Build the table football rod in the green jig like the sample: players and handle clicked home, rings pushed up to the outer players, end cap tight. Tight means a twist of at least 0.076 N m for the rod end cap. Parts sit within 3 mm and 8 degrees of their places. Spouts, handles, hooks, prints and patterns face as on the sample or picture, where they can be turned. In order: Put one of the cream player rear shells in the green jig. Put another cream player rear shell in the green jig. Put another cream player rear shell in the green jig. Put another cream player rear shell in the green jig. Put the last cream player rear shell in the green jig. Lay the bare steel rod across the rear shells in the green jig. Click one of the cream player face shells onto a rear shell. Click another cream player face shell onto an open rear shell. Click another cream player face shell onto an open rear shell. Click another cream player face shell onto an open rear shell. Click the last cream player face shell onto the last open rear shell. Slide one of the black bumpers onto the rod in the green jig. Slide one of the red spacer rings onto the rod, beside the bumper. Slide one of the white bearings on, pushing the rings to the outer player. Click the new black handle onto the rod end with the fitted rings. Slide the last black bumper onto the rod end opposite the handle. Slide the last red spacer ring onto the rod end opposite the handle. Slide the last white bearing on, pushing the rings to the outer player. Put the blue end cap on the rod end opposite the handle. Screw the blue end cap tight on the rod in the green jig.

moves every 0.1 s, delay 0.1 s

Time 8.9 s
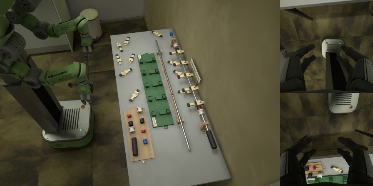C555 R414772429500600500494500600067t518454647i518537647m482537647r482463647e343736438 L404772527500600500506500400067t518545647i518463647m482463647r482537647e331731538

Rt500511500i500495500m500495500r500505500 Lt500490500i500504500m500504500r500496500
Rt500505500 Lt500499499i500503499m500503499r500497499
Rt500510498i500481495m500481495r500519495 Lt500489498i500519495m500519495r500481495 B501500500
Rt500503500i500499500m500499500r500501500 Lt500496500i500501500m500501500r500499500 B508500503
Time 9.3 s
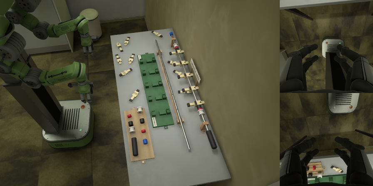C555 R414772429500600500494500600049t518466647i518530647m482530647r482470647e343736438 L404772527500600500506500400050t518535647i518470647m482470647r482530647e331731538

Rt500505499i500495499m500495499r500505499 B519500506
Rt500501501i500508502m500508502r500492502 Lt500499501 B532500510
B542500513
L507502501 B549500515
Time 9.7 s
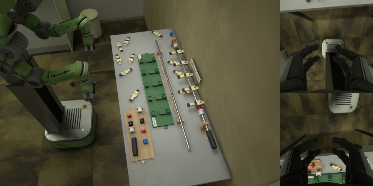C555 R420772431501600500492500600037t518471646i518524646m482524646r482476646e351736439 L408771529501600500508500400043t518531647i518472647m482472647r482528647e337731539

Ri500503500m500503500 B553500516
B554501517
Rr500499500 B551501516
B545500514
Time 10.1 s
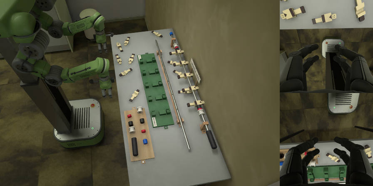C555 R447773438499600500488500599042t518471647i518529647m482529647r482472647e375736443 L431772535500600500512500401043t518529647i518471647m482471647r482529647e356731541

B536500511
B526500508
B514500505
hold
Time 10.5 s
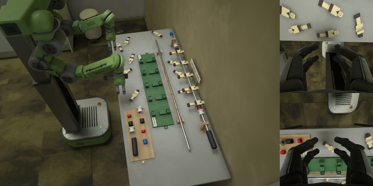C555 R465773444499600500484500599043t518471647i518529646m482529646r482471647e392736446 L445772541500600500516500401043t518529647i518471647m482471647r482529647e370731544

hold
hold
hold
hold
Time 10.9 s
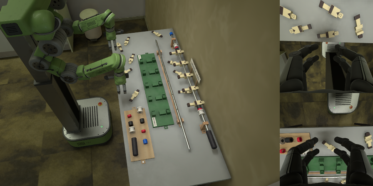C555 R465772444500600500484500599043t518471647i518529646m482529646r482471647e393736446 L444772541500600500516500401043t518529647i518471647m482471647r482529647e371731544

hold
hold
hold
hold
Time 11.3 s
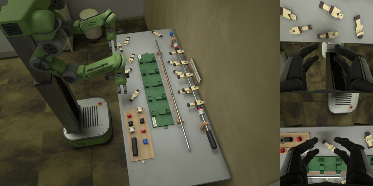C555 R466772444500600500484500599043t518471647i518529646m482529646r482471647e394736446 L446772541500600500516500401043t518529647i518471647m482471647r482529647e372731544

hold
R506507504500492500500
R514516508500483500500e510502500
R522523511500474500500e514502501
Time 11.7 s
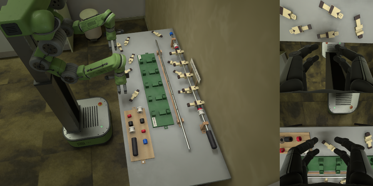C555 R466773445500600500480500598043t518471647i518529646m482529646r482471647e395737446 L445772541500600500516500401043t518529647i518471647m482471647r482529647e372731544

R526527513500469499500e518504502
R528530515500466499500
R527530515500466499500
R524527514501469499500
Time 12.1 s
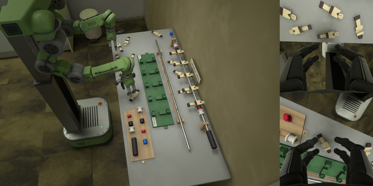C555 R477785450499600500441500581043t518471647i518529646m482529646r482471647e402738447 L445772541500600500516500401043t518529647i518471647m482471647r482529647e372731544

R520522511501474498500
R513513507500483498500
R505506503500492499500
R500502501
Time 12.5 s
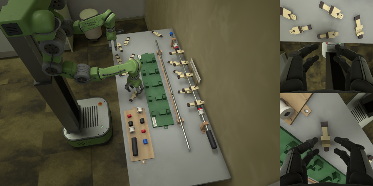C555 R486794455500600500416500554043t518471647i518529646m482529646r482471647e410740448 L445772541500600500516500401043t518529647i518471647m482471647r482529647e371731544

R500500500500499499500
hold
hold
hold
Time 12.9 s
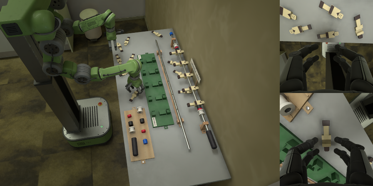C555 R486795455500600500414500552043t518471647i518529646m482529646r482471647e410741448 L445772541500600500516500401043t518529647i518471647m482471647r482529647e371731544

R500508501
R500516501
R500517501
R499514500
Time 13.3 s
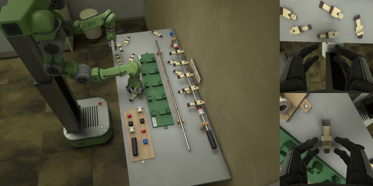C555 R487799455500600500414500552043t518471647i518529646m482529646r482471647e410742448 L445772541500600500516500401043t518529647i518471647m482471647r482529647e371731544

R499510500
R499508500
hold
hold
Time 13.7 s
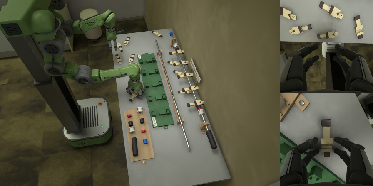C555 R487804455500600500414500552043t518471647i518529646m482529646r482471647e410743448 L445772541500600500516500401043t518529647i518471647m482471647r482529647e371731544

hold
Rt500505500i500495500m500495500r500505500
hold
Rt500505500r500505500
Rt500505500i500495500m500496500r500505500
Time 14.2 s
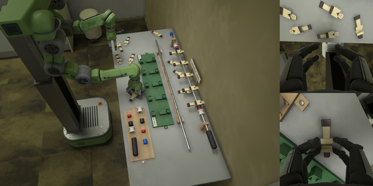C555 R487804455500600500414500552035t518475647i518526646m482526646r482475647e410743448 L445772541500600500516500401043t518529647i518471647m482471647r482529647e371731544

Rt500501500i500499500m500499500r500501500
Rt500509497i500488496m500488496r500513496
Rt500517493i500476491m500476491r500523491
Rt500520492i500472488m500472488r500528488
Ri500474490m500474490r500526489
Rt500518493i500475490m500476490r500525489
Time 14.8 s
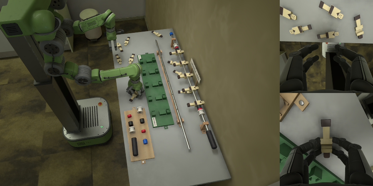C555 R487804455500600500414500552025t518480646i518521645m482521645r482480646e410744448 L445772541500600500516500401043t518529647i518471647m482471647r482529647e371731544

Rt500516494i500477491m500477491r500523491
Rt500515494i500478492m500478492r500522491
Ri500479492m500479492r500521492
R499492500t500514495i500480493m500480493r500520492
R499478500
R508469492500504500500
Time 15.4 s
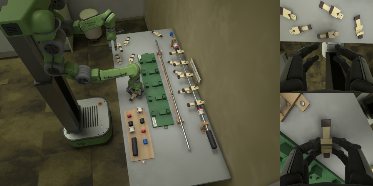C555 R487802455500600500414500552026t518480646i518521646m482521645r482480646e410743448 L445772541500600500516500401043t518529647i518471647m482471647r482529647e371731544

R524469478500513500500
R537476466501521500500
R545485460500525500500t500513495i500480493m500481493r500519493
R546491458500526500500i500481493
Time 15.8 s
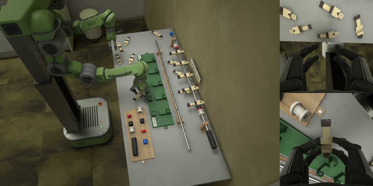C555 R498790445500600501428500569026t518480646i518521646m482521646r482480646e419738447 L445772541500600500516500401043t518529647i518471647m482471647r482529647e371731544

R547492458500526500500
R546492459499526499500
R546492459499527499500
R541498463500525499500
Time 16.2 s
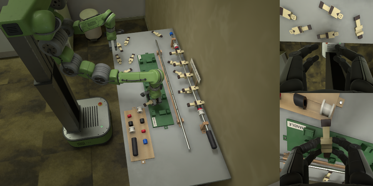C555 R518788428499600500459499591026t518480646i518521646m482521645r482480646e440731440 L445772541500600500516500401043t518529647i518471647m482471647r482529647e371731544

R535505468499520499500
R524510479499513499500
R511507491499506498500
R501505499500502498500
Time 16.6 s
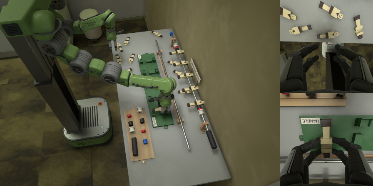C555 R532790416499600500483499599026t518480646i518521646m482521645r482480646e456719432 L446772541500600500516500401043t518529647i518471647m482471647r482529647e371731544

hold
hold
hold
hold
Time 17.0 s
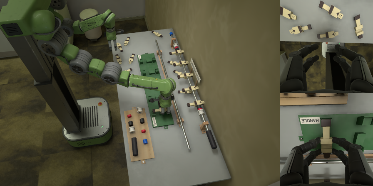C555 R532791416500600500484500599026t518480646i518521646m482521645r482480646e456720432 L445772541500600500516500401043t518529647i518471647m482471647r482529647e371731544

hold
hold
hold
R498498501
hold
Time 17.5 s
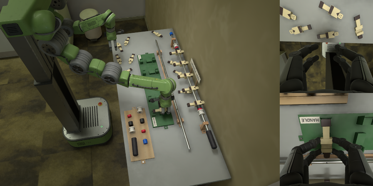C555 R532791416500600500484500599026t518480646i518521646m482521645r482480646e456720432 L445772541500600500516500401043t518529647i518471647m482471647r482529647e371731544

hold
hold
R498504500
R498509500
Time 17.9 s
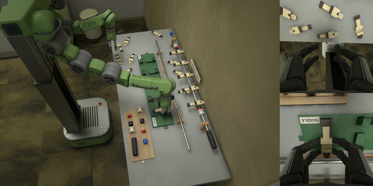C555 R532791416500600500484500599026t518480646i518521646m482521645r482480646e456720432 L445772541500600500516500401043t518529647i518471647m482471647r482529647e371731544

R498510500499500501500
R498508501
R499506501
R498505501
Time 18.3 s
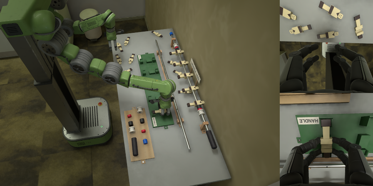C555 R531795416499600500484500599026t518480646i518521646m482521645r482480646e457720432 L445772541500600500516500401043t518529647i518471647m482471647r482529647e371731544

hold
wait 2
Rt500507498i500490497m500490497r500510497
R499498500t500499500i500499500m500499500r500501500
Ri500501500m500501500r500499500
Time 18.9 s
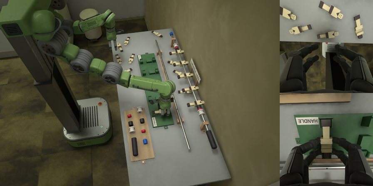C555 R531796416499600500484500599026t518479646i518522646m482522646r482479646e457720432 L445772541500600500516500401043t518529647i518471647m482471647r482529647e371731544

Rt500499500i500502500m500501500r500499500
Rt500498500i500502500m500502500r500498500
Rt500498500i500502500m500502500r500498500
Rt500498500i500502500m500502500r500498500
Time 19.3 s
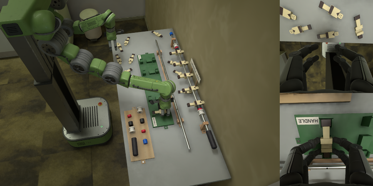C555 R532796416499600500484500599031t518477646i518524646m482524646r482477646e457720432 L445772541500600500516500401043t518529647i518471647m482471647r482529647e371731544

R498494501t500497500i500503500m500504500r500496500
R498480502t500496500i500503500r500495500
R493470508t500496500i500503500m500503500
R479474526500497500500
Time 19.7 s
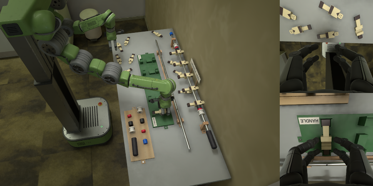C555 R531791416500600499484500599038t518473646i518527646m482527646r482473646e457720432 L445772541500600500516500401043t518529647i518471647m482471647r482529647e371731544

R466486544500493500500
R459497553500492500500
R458503555500492501500
R458506556501492501500
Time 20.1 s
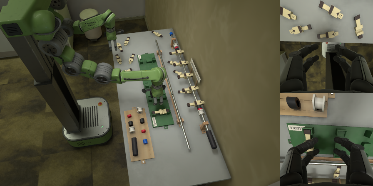C555 R518786434501600499475501597042t518471646i518529646m482528646r482471646e443730440 L445772541500600500516500401043t518529647i518471647m482471647r482529647e371731544

R459507555501492501500
R459508554500492501500
R459508554500492501500
R458507554501491501500
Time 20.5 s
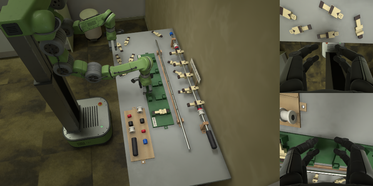C555 R501789456501600499464501593042t518471646i518529646m482528646r482471646e427738449 L445772541500600500516500401043t518529647i518471647m482471647r482529647e371731544

R458507554501492501500
R458507554501492501500
R459507554501492501500
R459507554501492501500
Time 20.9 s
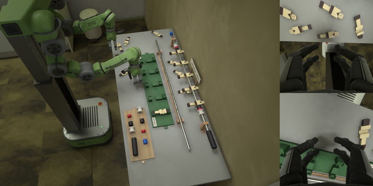C555 R484792479501600499453501588042t518471646i518529646m482529646r482471646e413743454 L445772541500600500516500401043t518529647i518471647m482471647r482529647e371731544

R460507552500492501500
R464506547501493501500
R471505538501494500500
R482504523
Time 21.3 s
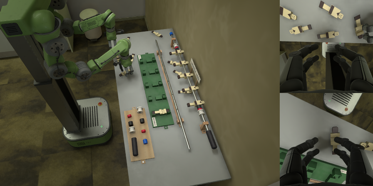C555 R469794500500600499444501583042t518471646i518529646m482529646r482471646e406745457 L445772541500600500516500401043t518529647i518471647m482471647r482529647e372731544

R491502510501498501500
hold
hold
hold
